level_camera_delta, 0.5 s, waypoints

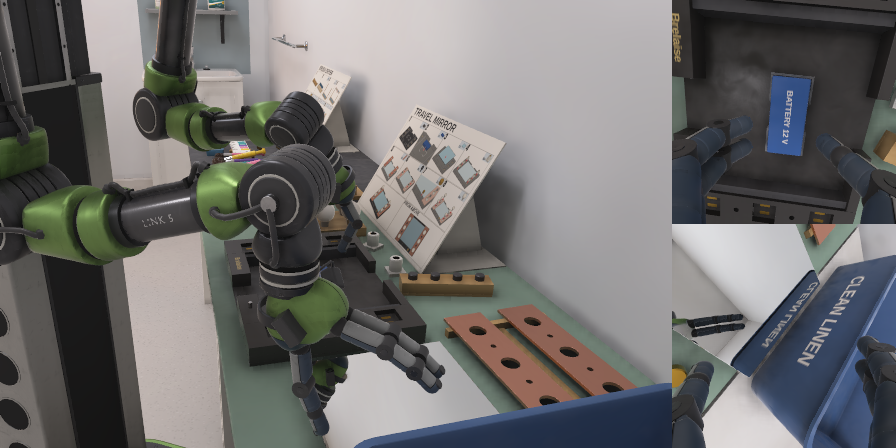R 46 381 471, 61 76 -20, 73 -64 -24, 126, tips 0 -75 146, 12 74 147, -12 74 147. L -13 408 920, -9 99 6, 96 7 28, 58, tips 0 38 146, 12 -37 147, -12 -37 146. Base. Camera 505, 1 37 93, 100 -3 0

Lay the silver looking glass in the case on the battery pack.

R480511527500457500471t500519500i500481500m500481500 L543491429497499505520t500510500i500489500m500489500 B500500500
